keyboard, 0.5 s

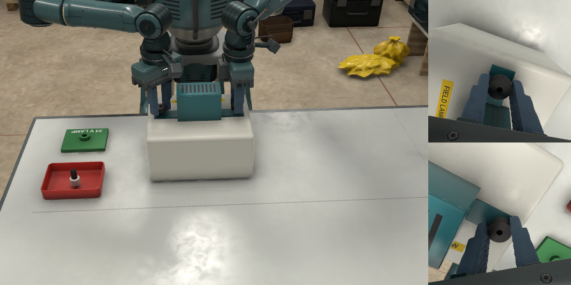R -122 642 1016, 0 100 0, -71 0 -71, 25. L 54 641 1026, 0 100 0, 17 0 -99, 25. Base. Camera 790, 0 59 81, 100 0 0

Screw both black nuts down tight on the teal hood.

R> f1 e59 x9 L> r1 e58 l1 x8
